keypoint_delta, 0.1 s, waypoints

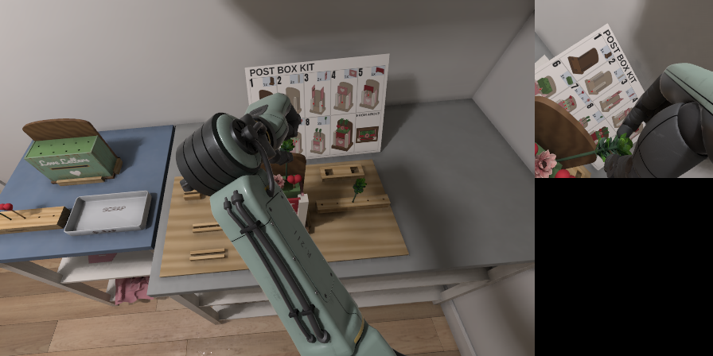R 17 396 354, 45 87 22, -6 -22 97, 10, tips 20 35 148, 21 76 150, 9 53 80, -13 50 72. Base. Camera 1506, -4 82 58, 100 5 0

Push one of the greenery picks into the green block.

R502506502499498510501502490t500504499i500496499m500500500r500500499 B500500500
